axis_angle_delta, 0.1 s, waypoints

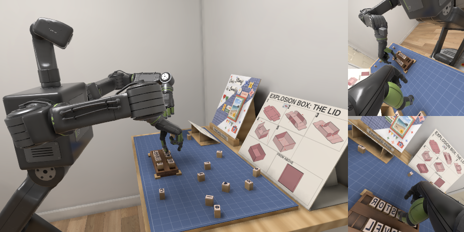R 429 51 78, 0 -1 -100, 100 7 0, 22, tips 15 21 125, 15 72 126, 6 44 73, -10 41 63, -21 39 59. L 408 308 126, 0 0 -100, 18 98 0, 22, tips 15 -21 124, 15 -73 126, 7 -44 74, -10 -41 66, -21 -39 59. Base. Camera 386 -859 456, 6 96 -26, 99 -8 -7

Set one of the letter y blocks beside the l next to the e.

right position: 7.2 -4.3 0.0; rotation: 0.09 0.04 -1.00 2.8; gripper: 2.3; thumb: 0.0 -0.1 0.0; index: 0.0 0.0 0.0; middle: 0.0 0.0 0.0; ring: 0.0 0.0 0.2; little: 0.0 0.0 0.0
left position: 0.0 0.0 0.1; gripper: 2.2; thumb: 0.0 0.1 0.0; index: 0.0 -0.1 0.0; middle: 0.0 0.0 0.0; ring: 0.0 0.0 -0.1; little: 0.0 0.0 0.0
base: 0.0 0.0 0.0
